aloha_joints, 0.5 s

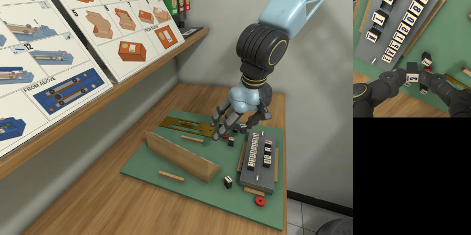R joints 22 51 43 105 -63 53 28, 721 46 121, 6 -23 -97, 88 47 -6, 13, tips 0 -19 176, 30 102 174, 0 17 178, -30 95 176. Torso joints 625. Camera 696 590 511, 37 -74 -56, -91 -40 -8
[0.375, 0.886, 0.748, 1.830, -1.099, 0.932, 0.496, 0.09, 0.000, -0.019, 0.176, 0.030, 0.102, 0.174, 0.000, 0.017, 0.178, -0.030, 0.095, 0.176, 0.625]

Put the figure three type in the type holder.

[0.232, 0.795, 0.652, 2.006, -1.068, 0.831, 1.157, 0.00, 0.000, -0.012, 0.173, 0.030, 0.108, 0.169, 0.000, 0.005, 0.174, -0.030, 0.095, 0.176, 0.625]
